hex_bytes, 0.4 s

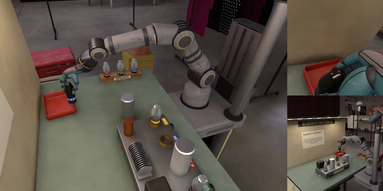R -281 475 619, -16 94 -31, -88 1 47, 31, tips 14 16 105, 19 60 105, 4 60 106. Base. Camera 618, 3 62 78, 100 -4 0

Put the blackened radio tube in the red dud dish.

7D9A668E17C980C87FCB2800800800800800800800800800800800800
